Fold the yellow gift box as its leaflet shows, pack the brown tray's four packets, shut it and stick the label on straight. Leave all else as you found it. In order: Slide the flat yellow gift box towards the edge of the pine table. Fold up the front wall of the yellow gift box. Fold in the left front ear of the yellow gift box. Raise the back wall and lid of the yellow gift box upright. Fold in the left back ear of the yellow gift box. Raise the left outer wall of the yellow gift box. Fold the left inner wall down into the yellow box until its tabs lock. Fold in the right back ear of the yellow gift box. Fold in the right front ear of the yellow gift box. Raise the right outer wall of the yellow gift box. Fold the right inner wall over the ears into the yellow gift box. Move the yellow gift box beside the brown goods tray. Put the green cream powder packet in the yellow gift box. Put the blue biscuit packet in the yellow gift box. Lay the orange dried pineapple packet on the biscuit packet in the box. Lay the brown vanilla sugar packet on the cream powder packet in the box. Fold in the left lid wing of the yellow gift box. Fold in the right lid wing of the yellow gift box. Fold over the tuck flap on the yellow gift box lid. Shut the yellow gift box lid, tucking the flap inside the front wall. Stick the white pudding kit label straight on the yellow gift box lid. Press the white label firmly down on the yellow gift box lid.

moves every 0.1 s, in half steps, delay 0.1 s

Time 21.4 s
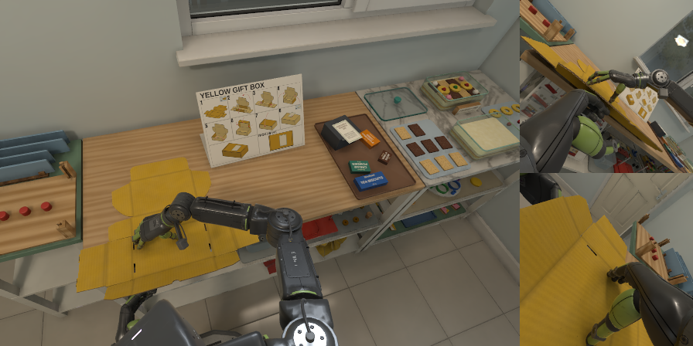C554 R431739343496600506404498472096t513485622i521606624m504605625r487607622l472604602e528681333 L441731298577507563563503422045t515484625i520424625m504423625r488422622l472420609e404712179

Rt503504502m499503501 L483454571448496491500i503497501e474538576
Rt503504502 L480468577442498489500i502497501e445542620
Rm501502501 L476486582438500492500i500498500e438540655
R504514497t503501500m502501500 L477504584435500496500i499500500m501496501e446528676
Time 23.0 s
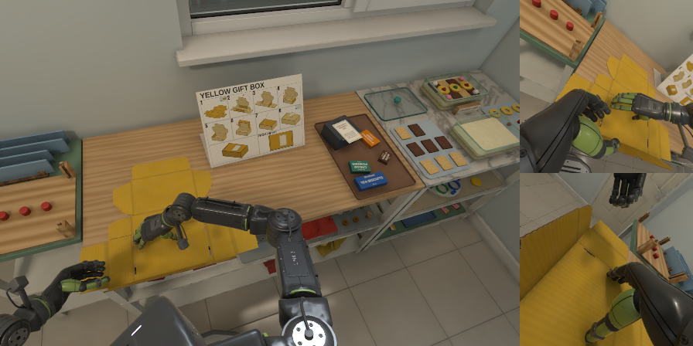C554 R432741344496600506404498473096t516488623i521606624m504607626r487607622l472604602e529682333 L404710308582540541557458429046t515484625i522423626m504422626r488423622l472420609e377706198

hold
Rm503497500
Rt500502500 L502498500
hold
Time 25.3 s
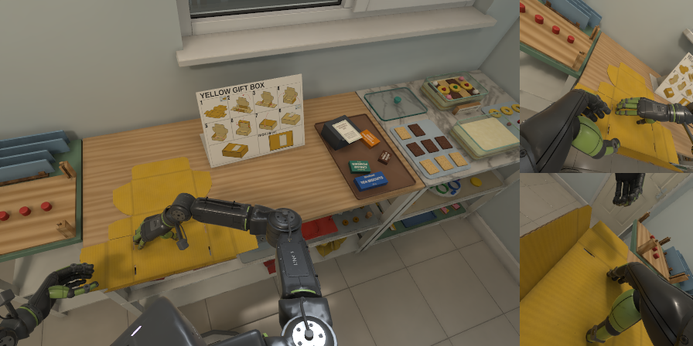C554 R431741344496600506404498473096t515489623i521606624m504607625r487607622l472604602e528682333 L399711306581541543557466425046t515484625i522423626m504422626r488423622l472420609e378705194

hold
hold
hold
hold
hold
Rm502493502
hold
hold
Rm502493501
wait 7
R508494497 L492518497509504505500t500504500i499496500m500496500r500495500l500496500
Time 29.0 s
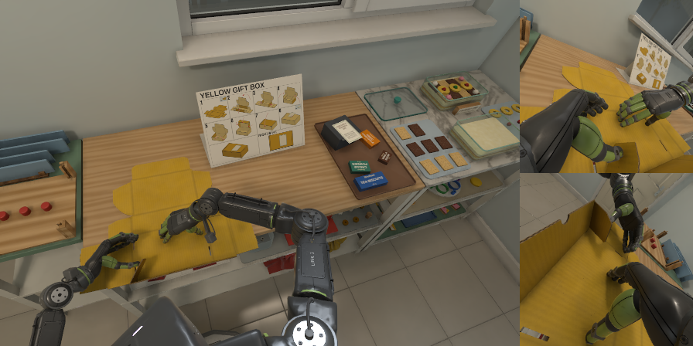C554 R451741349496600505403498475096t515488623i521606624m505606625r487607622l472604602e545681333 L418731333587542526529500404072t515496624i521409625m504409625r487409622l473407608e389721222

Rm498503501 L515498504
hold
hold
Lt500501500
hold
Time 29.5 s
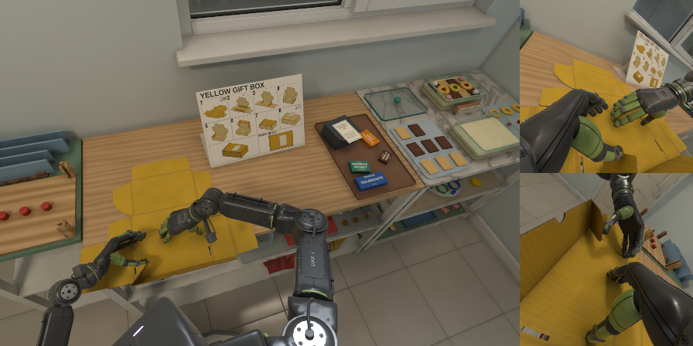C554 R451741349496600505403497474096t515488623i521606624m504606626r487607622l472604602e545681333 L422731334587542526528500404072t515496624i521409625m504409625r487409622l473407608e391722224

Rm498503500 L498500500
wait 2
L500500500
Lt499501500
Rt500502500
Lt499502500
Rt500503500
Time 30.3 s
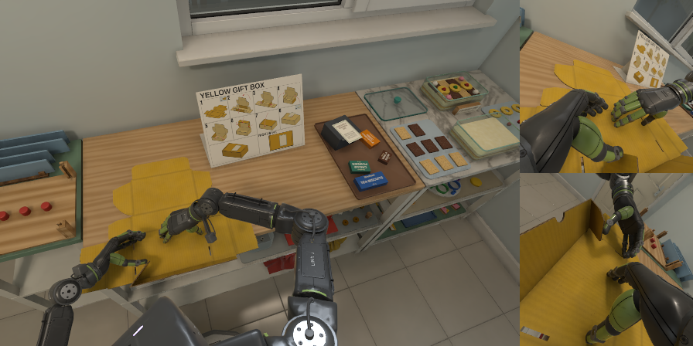C554 R451741350496600505403498475096t515487622i521606624m503608625r487607622l472604602e545681333 L422731335587542526528500404072t515497624i521409625m504409625r487409622l473407608e391722224

Rt500505502i500499501m499499501r500499500l500499500 Lt500502500i500499500m500499500r500499500l500499500
Rt500520503i500488501m500487500r500488500l500491505 L489482495507502507500t500514499i500488500m500487500r500490500l500492496
Rt500519502i500485501 L472456488519504520500t500519497i500488500m500484500r500485500
Ri500487500r500489500 L468432486528508533500t500517495
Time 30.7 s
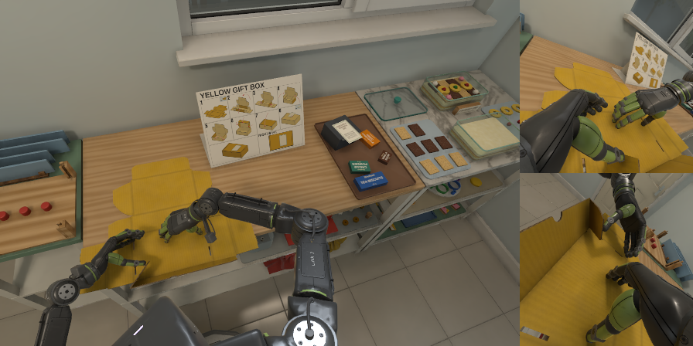C554 R451741350497600505403498475095t515491623i521598625m503603625r488599622l472599605e545681333 L420729334585545526527505404090t515506624i521400626m504401625r487402622l473404607e390722224

Rt500515500i500487500m501487500r500488500l501490503 L480420486536514542500t500510496i500496499l499494497
R504490497t501515500i500486500m501487500r500488500l501489502 L514432496533524552500t500505497m500499500l499494497
R504452497t501515500i500486500m500488500r500488500l500487501 L555462507524532563500t500497501l499494497
R525420507495508507500t500507500i500494500m500489500r500495500 L578484512521538570500t501494503
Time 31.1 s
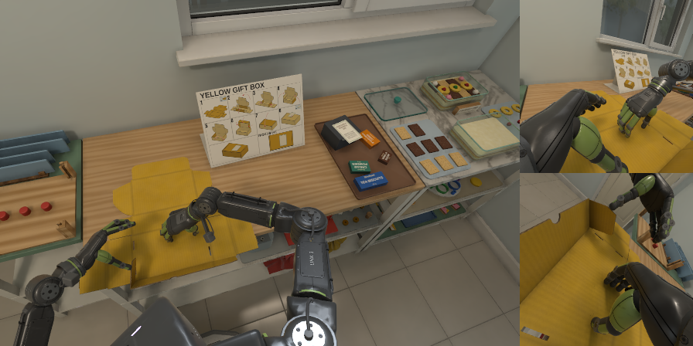C554 R451739349499600505403500475061t515509624i521583625m504586625r488584622l473585610e545680333 L418715333570566528507533406096t515520620i521395624m504393625r487394622l472399604e382717224

R565414516488522518500t500505500i500496500m500495500r500496500 L586494507519540572500t501492504
R590420525485530522500m500496500 L585512503513540569500t502494503
R596422526483532524500t501516498i500491499m500497499r500498500e610476461 L581536502506542562500t500495502
R592430528474544530500t500500501i500500501m500500501e607478452 L570562499495544555500
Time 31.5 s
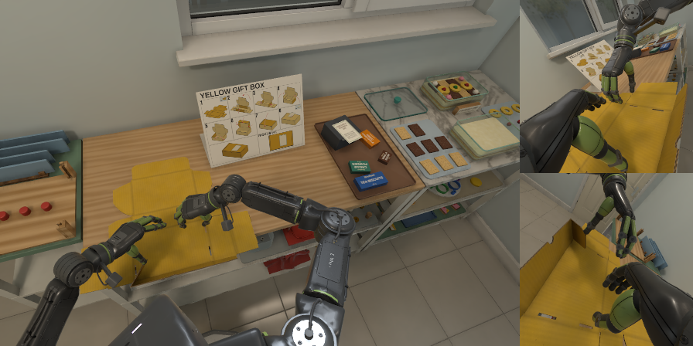C554 R464721354486599498401486492047t515516624i521577625m504579625r488579622l472579609e561675330 L435717334535591521459535416096t517512623i521395624m504393625r487394622l472396602e379713240

R591442534460564535500t501512499i500494500m500495500 L562584496487546552500
R590452537451576539500t500494501i500504501m500500501 L543586492489534538500
R589454535447580541500i500503500 L519574489496516515500t497501500
R577466534440578536500m500502500 L506544487504504501500t499502499
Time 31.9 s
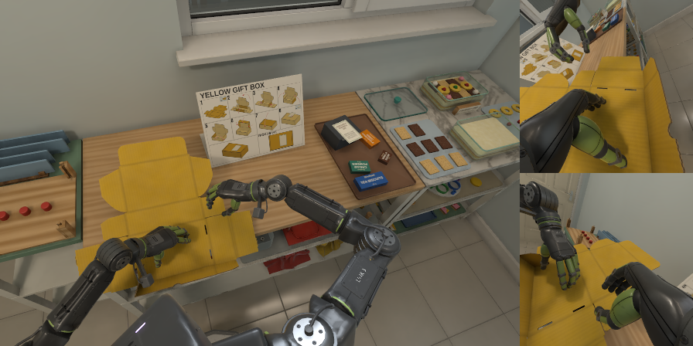C554 R483709361455588484418466546039t516522624i521575626m504576626r488578622l472579609e584671317 L446735333507600507429510430096t516510624i521395624m504393625r487394622l472396602e384711255

R559486537433572525500 L500518488514500502500t500502499
R540506541424564518500 L501506490523498505500
R528520545415560513500e497482508 L501504494523498505500
R524528543411558512500e486486520 L501504494523500505500
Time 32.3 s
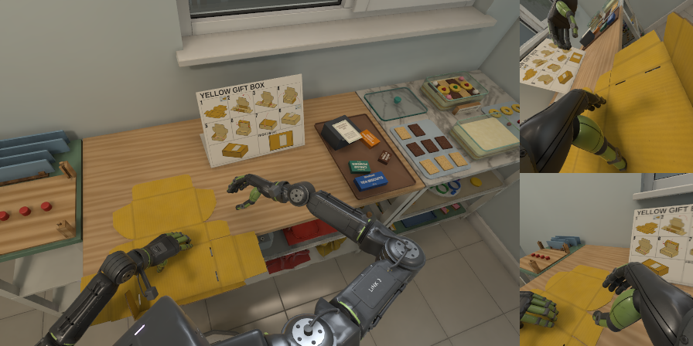C554 R495706369429566474460494592046t515517624i521577625m504577625r488578622l472579609e594666308 L447739332504598519429516432096t515512623i521395624m504393625r487394622l472396602e384714249

R522528544411558512500e484492520 L501506492523500505500
R517530540410554508500e475500527 L501504492517500504500
R509530535408550504500e464502537
R496532535409544498500e450500549
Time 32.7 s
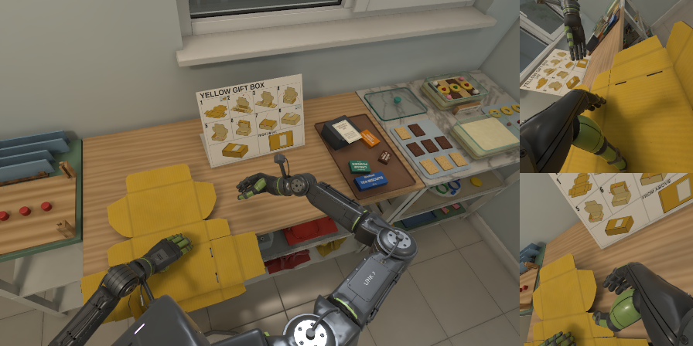C554 R499712379413540471497556583046t515517624i521577625m504577625r488578622l472579609e590664313 L447740331500595532428522434096t515512623i521395624m504393625r487394622l472396602e385716243

R481534537410538494500e429506560
R460534548431532493500e413514562
R437538561461526493500e401516559
R424540570481524492500e388516557
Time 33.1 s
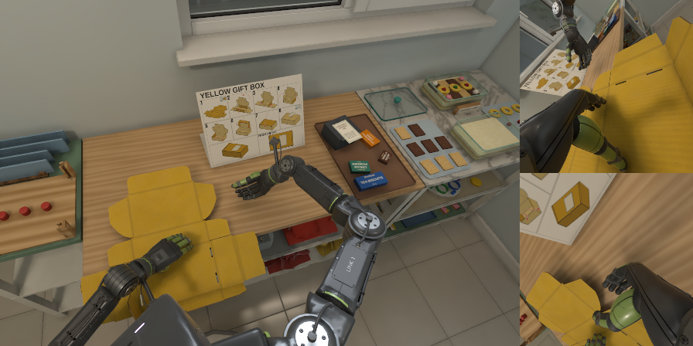C554 R493720389407527476517591537046t515517624i521577625m504577625r488578622l472579609e576666325 L447740331500595532428522434096t516512623i521395624m504393625r487394622l472396602e385716242

R423540575487524492500 Lt499500500
R442528554491518495500
R475512521
R499500504502504498500
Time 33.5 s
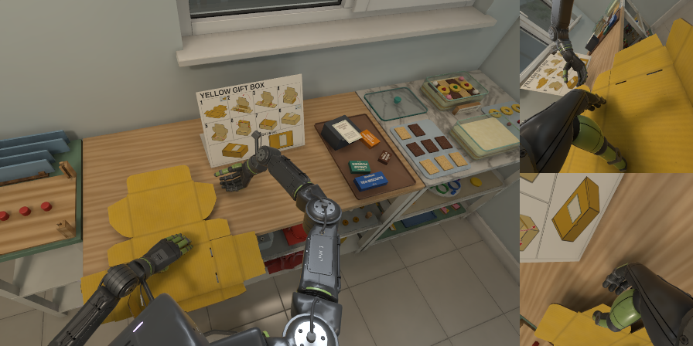C554 R478728402405529486525594525046t515517624i521577625m504577625r488578622l472579609e552670335 L446740331500595532428522434096t515512623i521395624m504393625r487394622l472396602e385716242

hold
hold
R500498498500500500500 Lt501499500
hold
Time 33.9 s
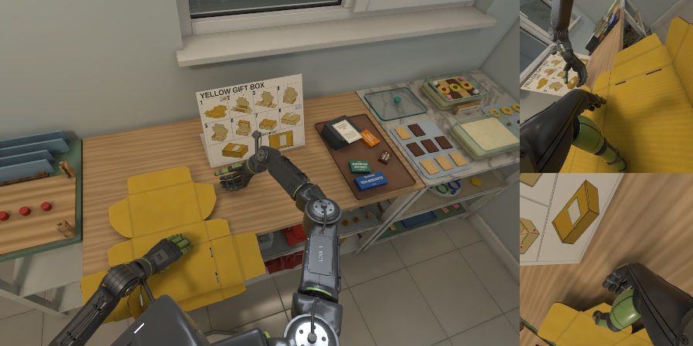C554 R479728403405530487526593525046t515517624i521577625m504577625r488578622l472579609e551670335 L447740331500595532428522434096t514513622i521395624m504393625r487394622l472396602e385716242

hold
R499500492 Lt501501499
R499510462502496500500 Lt500503499
R493518434502494502500 Lt500504498
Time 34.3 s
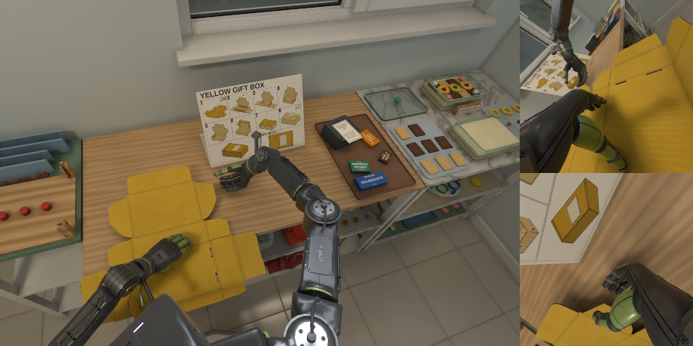C554 R479728401406530487526593525046t515517624i521577625m504577625r488578622l472579609e551670335 L447740331500595532428522434096t515513622i521395624m504393625r487394622l472396602e385716242

R474512443 Lt500503499
R453502466 Lt500501500
R443498477 Lt500498502
R441496479 Lt500497502
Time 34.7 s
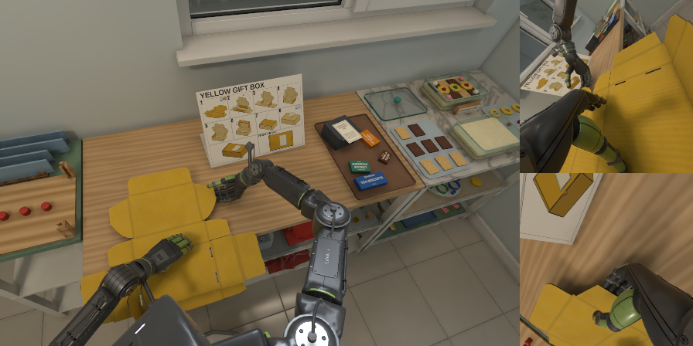C554 R472731391406529485525593526046t515517624i521577625m504578625r488578622l472579609e557671333 L447740331500595532428522434096t515516621i521395624m504393625r487394622l472396602e385716242

R441496479e467492512 Lt500497501
R449496480 Lt500497501
R470496488
R489498495
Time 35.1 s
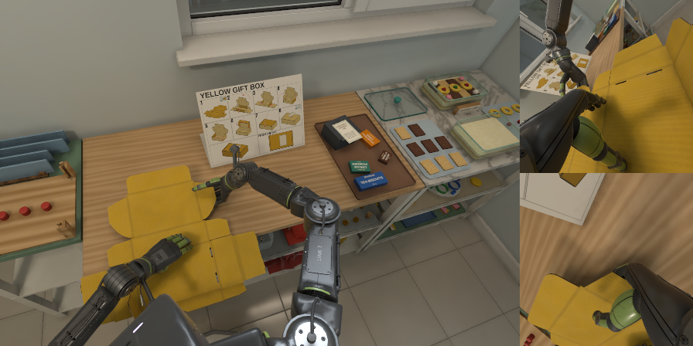C554 R460731387406529485525593526046t515517624i521577625m504578625r488578622l472579609e551670335 L447740331500595532428522434096t515512623i521395624m504393625r487394622l472396602e385716242

hold
Lt500501500
Rt500506500i500495500m500495500r500495500l500495500
hold
Rt500505500i500495500m500495500r500495500l500495500
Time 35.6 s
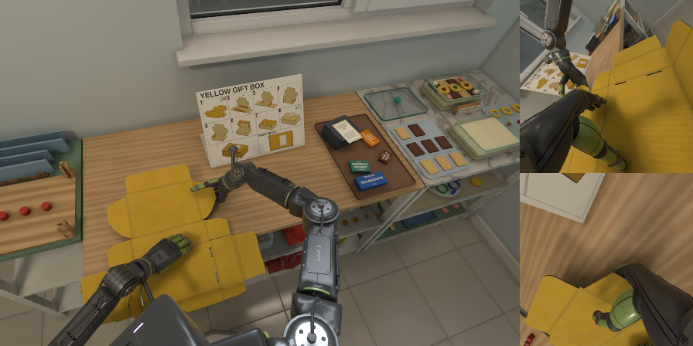C554 R460731387406529485525593526043t515518625i521576625m504576625r488577622l472578609e551670335 L447740331500595532428522434096t515513623i521395624m504393625r487394622l472396602e385716242

Rt500504500i500495500m500495500r500495500l500495500
Rt499504500i500495500m500495500r500495500l500495500
Rt499504500i500495500m500495500r500495500l500495500
Rt500505500i500495500m500495500r500494500l500495500
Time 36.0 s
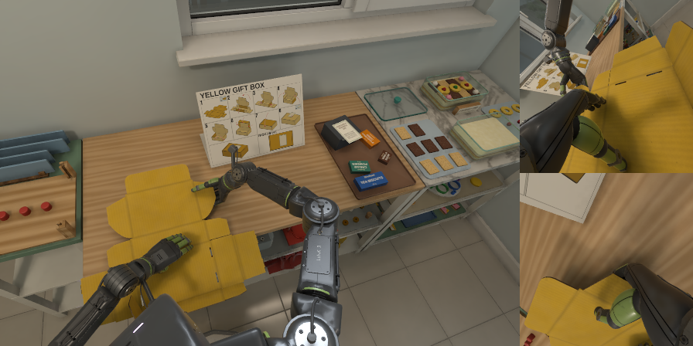C554 R460731387406529485525593526030t515524625i521569625m504569625r488570622l472571609e551670335 L447740331500595532428522434096t515513623i521395624m504393625r487394622l472396602e385716242

Rt500505500i500495500m500495500r500494500l500495500
Rt500505500i500495500m500495500r500494500l501495500
Rt500505500i500495500m500495500r500494500l501495500
Rt500505500i500494500m500495500r500494500l500495500
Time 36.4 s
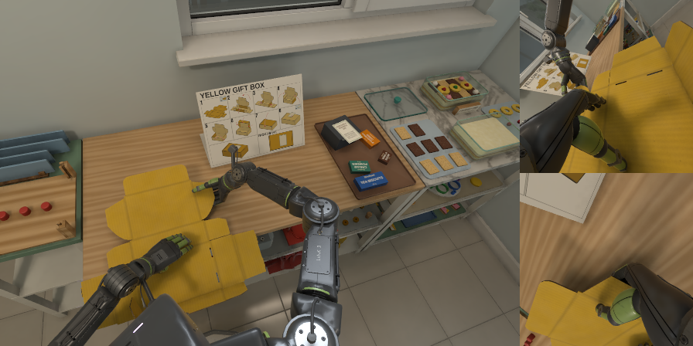C554 R460731387406529485525593526017t515530625i521563626m504563625r488562622l472565609e551670335 L447740331500595532428522434096t515513623i521395624m504393625r487394622l472396602e385716242

Rt500505500i500494500m500495500r500494500l500495500
Rt500505500i500494500m500495500r500494500l500495500
Rt500506500i500494500m500494500r500494500l501500500
Rt500500499i500495500m500494500l500501500
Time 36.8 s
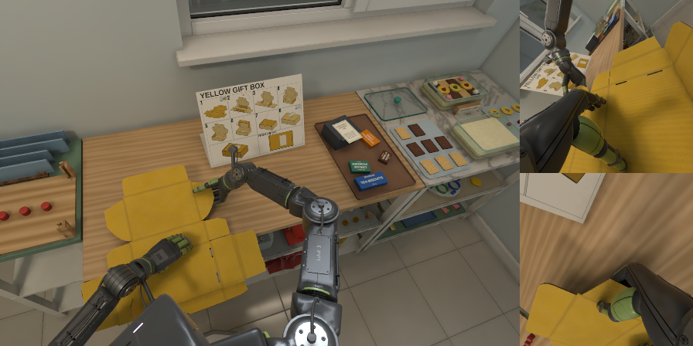C554 R460731387406529485525593526006t515535625i521555626m504556626r488555622l472559609e551670335 L447740331500595532428522434096t515513623i521395624m504393625r487394622l472396602e385716242

Rt500508497i500496498m500499499r500497499l500499500
Rt502520492i499492495m500498497r501495498l500499500
Rt504531487i499489494m500496497r501494497l500498499
Rt504531486i499487494m501494497l500498499
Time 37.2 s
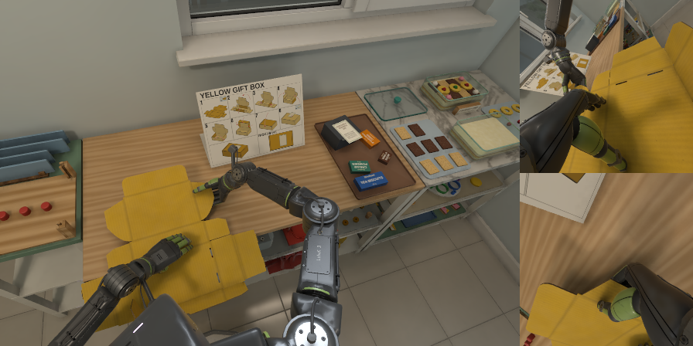C554 R460731387406529485525593526000t515537624i521551625m504553625r487553623l472559609e551670335 L447740331500595532428522434096t515513623i521395624m504393625r487394622l472396602e385716242

Rt504528486i499485493r501493497
Rt504527487m501493496
Ri501484492l501499500 Lt500499500
hold
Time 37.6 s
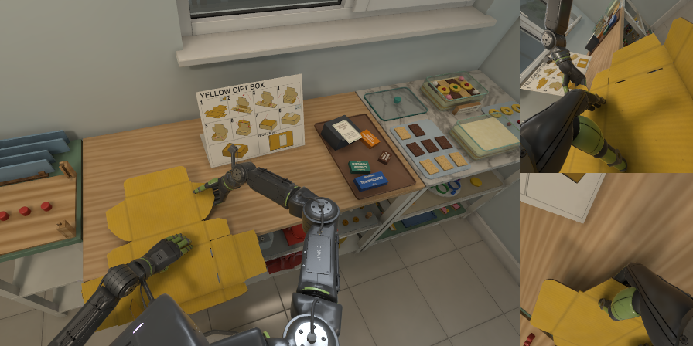C554 R460731387406529485525593527000t514540624i517552625m505553625r487553623l472558609e551670335 L447740331500595532428522434096t515513623i521395624m504393625r487394622l472396602e385716242

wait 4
Ri503484493l499499500
hold
hold
Lt500499500
Lt500500499
L500494500t500502499
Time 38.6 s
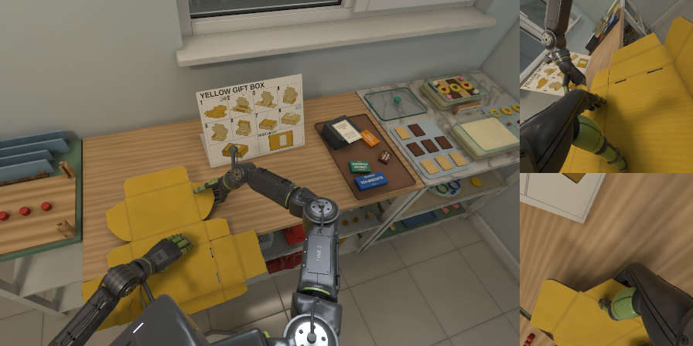C554 R460731387406529485525593527000t514540624i517552625m505553624r487553623l472557609e551670335 L447740331500595532428522434096t515512623i521395624m504393625r487394622l472396602e385716242

L499476504t499503498
R500496500 L495458511502504502500t499503499
R494490515504500499500i503483492m500494497l501499500 L494466519504518512500t500500501e489478542
R488482534506500501500 L495482527505534524500t500498502e487468556
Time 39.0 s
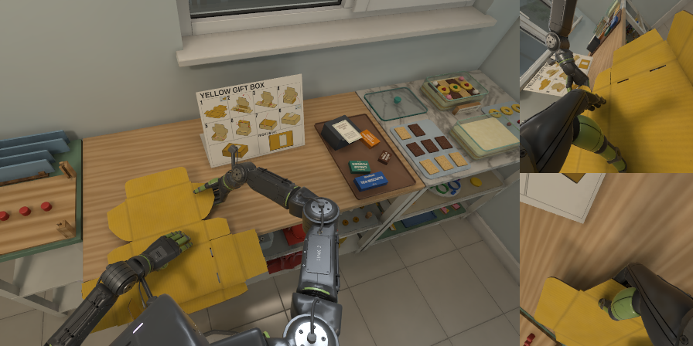C554 R460731388406529485525593527000t514540624i517552625m505553624r487552622l472557609e551670335 L446736333500595532427522435096t515515621i521395624m504393625r487394622l472396602e384715245

R485480542506500503500 L496492531504542530500e488462562
R485480542506500503500 L494492531506542529500
R485480540508500501500 L496492529506542529500
R485478540508500501500 L495492525506540528500
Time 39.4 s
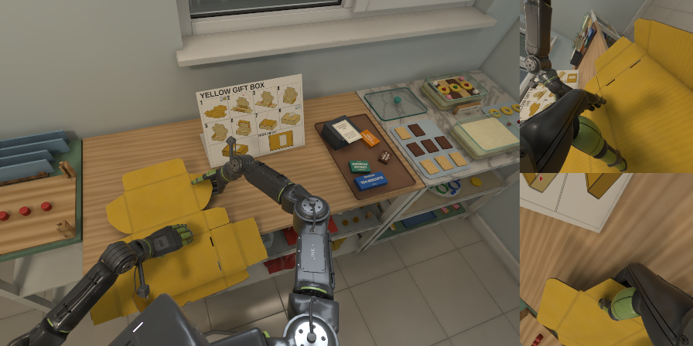C554 R457727396405528486523592531000t514540624i517552625m504553624r487552622l473556609e544670336 L445733340491593537409507459096t515513623i521395624m504393625r487394622l472396602e381707257

R485478540508502503500 L496494515502526518500
R487480538506502503500i502482492m500495498l500499500
R491488521
R497494504t503526487i501483492
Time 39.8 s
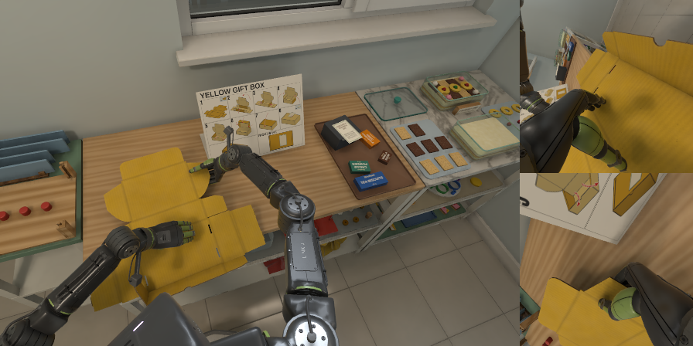C554 R454724406405527488521591537000t515540624i519553625m504552624r487551622l473555609e533671337 L444732344486590541403495478096t515513623i521395624m504393625r487394622l472396602e381702265

Ri497487494l500499500
Ri499485493
Rt502525488i502481491
Ri500483492l500499500
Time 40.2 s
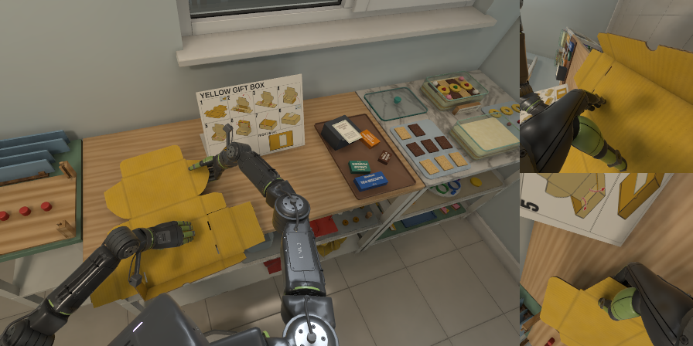C554 R453723407405527488521590537000t516541623i520553625m504553624r487551622l473554609e532670337 L444732343486590541403495478096t515513623i521395624m504393625r487394622l472396602e381702264

R499496496
R499496494i501482491 L502496498
Ri502480490l500499500
hold
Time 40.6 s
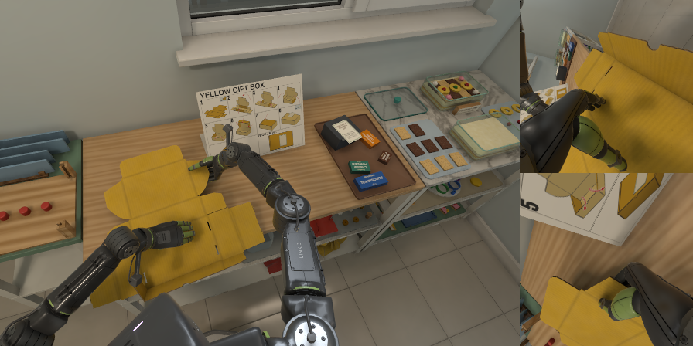C554 R453723406405527488521590537000t515541623i517553625m504553624r487551622l473553609e532670337 L444732344486590541403495478096t515513623i521395624m504393625r487394622l472396602e381702265

Ri500483492 L500498498
Ri498486494
Ri499484493l500499500
R500498498500502500500i501481491
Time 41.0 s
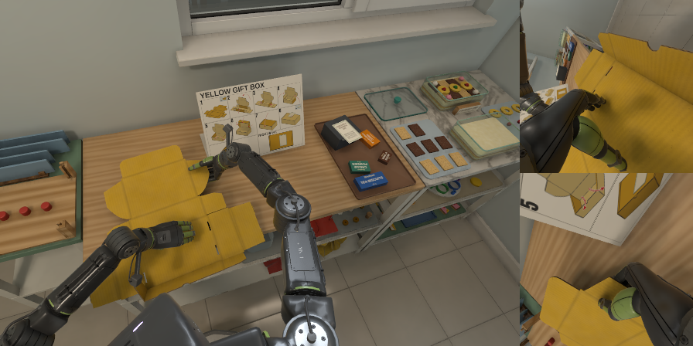C554 R453723406405527488521590537000t515541623i518553625m504552624r487551622l473553609e532670337 L444732344486590541403495478096t515513623i521395624m504393625r487394622l472396602e381702265

R500500500500506500500
R500502500500510500500
R500502502500512500500i500483492l500498499
R501502504500512500500
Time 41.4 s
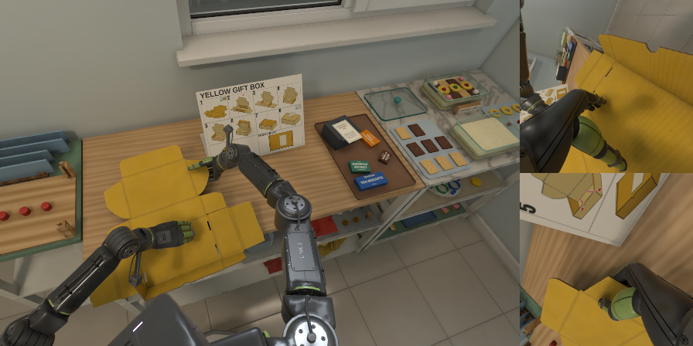C554 R453724407404527492523590536000t515540623i520553625m504552624r487551622l473553609e533671337 L444732343486590541403495478096t515513623i521395624m504393625r487394622l472396602e381702265

R499500504500510500500t501525488i499485493
R500500500500508500500i497487494
R500498498
hold
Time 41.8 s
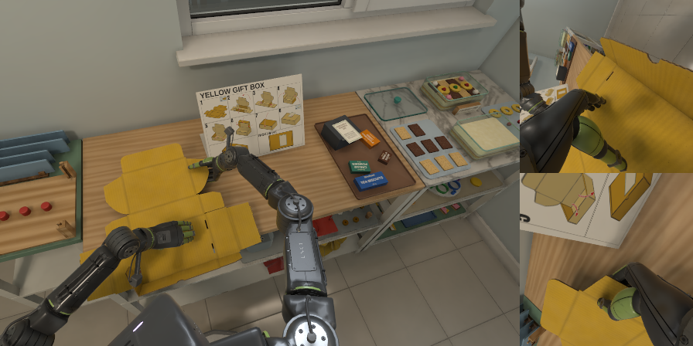C554 R453725408404527499525590534000t517540624i524553625m504552624r488551622l473552609e534671337 L444732343486590541403495478096t515513623i521395624m504393625r487394622l472396602e381702265

Ri498484493l501500500
hold
R499496496502502502500t499522490i498485493m500496498 L500502500496500499500
R501496492506500503500t499520491i498487494m500497498r500497498 L501512504489500495500
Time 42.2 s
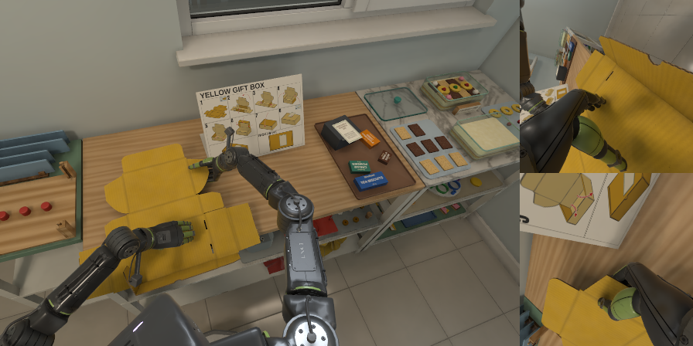C554 R453725409404527499525590534000t516541623i523553626m504552624r488550622l473552609e534671337 L444732343486590541403495478096t515513623i521395624m504393625r487394622l472396602e381702265

R503498490509500505500t499519492 L499518506483498494500
R505496491511500507500t498518493m500497499 L499520508481498494500
R503494492511498509500t498517493i497488495r501498499 L499518508481498492500
R503494490511498509500t498517493m500498499 L499520506481498492500
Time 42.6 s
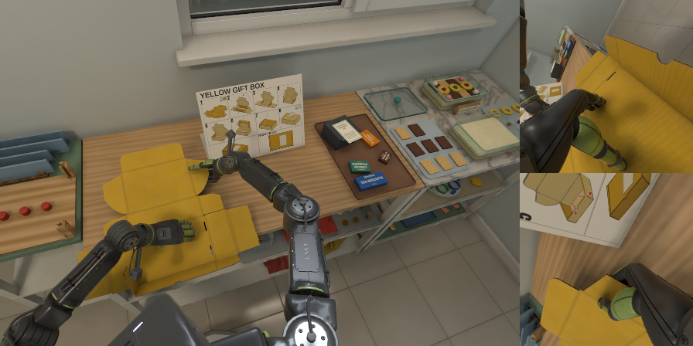C554 R453724407403524501522589540000t516540624i523553625m504552624r487550621l473552609e539672336 L444736345490595530403497477096t515513623i521395624m504393625r487394622l472396602e383701267

R501496490507500507500 L499520506483500494500
Rt498516494i499487495 L497524508481498496500
Rt498515494 L497524506484498498500
Ri499489495 Lm498499501
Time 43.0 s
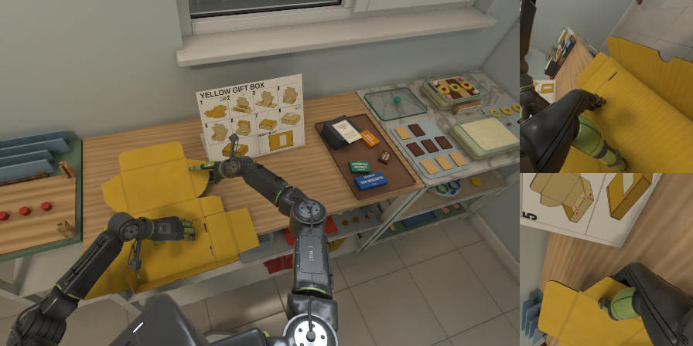C554 R454724406402519501517587545000t515540624i521553625m504553625r487553622l473555610e543674336 L444739346496598517403500477096t515513623i521395624m505395624r487394622l472396602e386701271

Ri499490496
R498496498t499516494l502496498 Lt500499501m497498502
Lm497497502
R499488494504500501500t499508497i499495498m500499499r500497499l501498499
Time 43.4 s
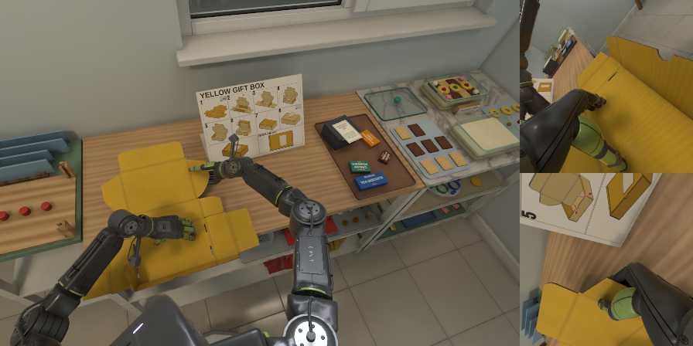C554 R454724406402519501517587545000t515540624i522552625m504553625r487553622l473555610e543674335 L444740346498599514403501477096t515513623i521395624m505395625r487394622l472396602e387701272

R500472484515498504500t500501500i499500500m500499500r500499500l499500500e530482500 Lm497497501
R502464471521494505500t500498500i500502500m500502500r500502500l500502500
R505468463527488507500t500496500i500504500m500504500r500504500l500503500 Lt500499500m498497500
R509474459531484508500t500490500i501515501m500510500r500511499l499511500 Lm498497500
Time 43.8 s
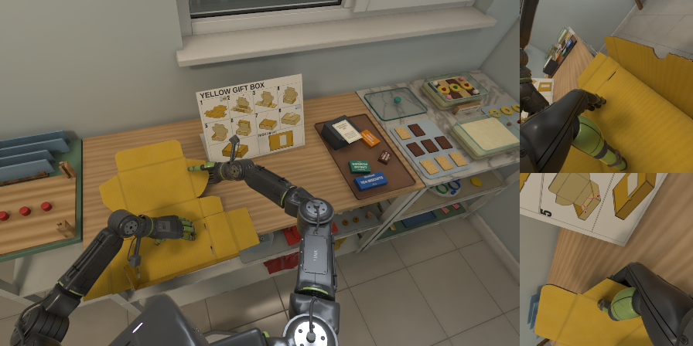C554 R454719404401515501514583554001t515538624i522553625m503554625r487555623l473558610e549671335 L444740347498599514403501477096t515512623i521395624m504394626r487394622l472396602e387701272

R510478456531484508500t500478500i499518500m500517500r500523499l499521499 Lt500501500
R511480458533484506500t500470500i499528500m500530500r500536496l500530498 Lt500501500
R511482458533484506500t500465500i499536499m501538498r502539497l501537490
R510488456533484506500t500474499i499536496m501537497r501527499l501521493
